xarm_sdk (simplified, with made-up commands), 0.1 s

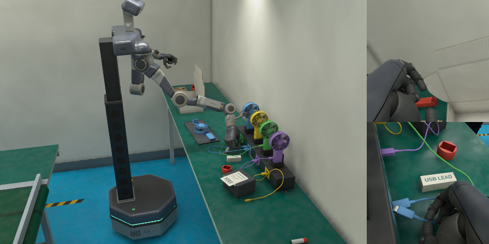R 571 -507 27, 40 -17 -90, -64 -75 -14, 0, tips 18 38 106, 19 52 108, 6 43 72, -10 40 64, -21 39 58. L 351 349 305, 44 -16 -89, -87 -34 -36, 17, tips 17 -25 106, 17 -70 108, 6 -44 74, -10 -41 66, -21 -39 60. Base. Camera -84 -2174 1051, 17 89 -43, 98 -21 -4
right.set_servo_cartesian([571.4, -507.2, 27.2, -171.2, -24.5, -44.1])
right.set_gripper_position(0)
right.move_thumb(17.6, 38.1, 106.5)
right.move_index(19.1, 51.8, 108.1)
right.move_middle(6.0, 43.3, 72.5)
right.move_ring(-9.8, 40.2, 64.2)
right.move_little(-21.1, 39.3, 57.9)
left.set_servo_cartesian([351.1, 348.6, 304.9, -157.7, -16.9, -75.1])
left.set_gripper_position(151)
left.move_thumb(16.6, -24.5, 106.3)
left.move_index(16.9, -69.5, 107.5)
left.move_middle(6.5, -43.5, 74.3)
left.move_ring(-9.7, -40.5, 66.5)
left.move_little(-21.1, -38.9, 59.8)
base.move(0.0, 0.0, 0.0)

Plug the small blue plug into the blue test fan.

right.set_servo_cartesian([570.6, -504.8, 33.2, -171.2, -24.5, -44.1])
right.set_gripper_position(3)
right.move_thumb(18.4, 44.7, 103.2)
right.move_index(20.6, 44.8, 104.0)
right.move_middle(6.0, 43.3, 69.6)
right.move_ring(-9.8, 40.2, 61.3)
right.move_little(-20.1, 39.3, 55.5)
left.set_servo_cartesian([351.1, 348.9, 304.8, -157.7, -17.0, -75.1])
left.set_gripper_position(149)
left.move_thumb(16.8, -24.6, 106.3)
left.move_index(16.8, -69.8, 108.0)
left.move_middle(6.5, -43.8, 74.2)
left.move_ring(-9.8, -40.2, 65.8)
left.move_little(-21.3, -39.3, 59.5)
base.move(0.1, 0.0, 0.0)
